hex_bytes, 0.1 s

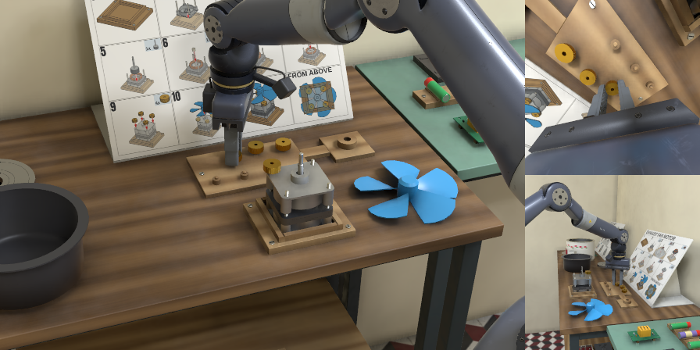R -36 747 1165, -1 100 1, -13 1 -99, 22. Base. Camera 772, 1 56 83, 100 -1 0

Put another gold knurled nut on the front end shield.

83583675A7FB805739FF4800800800
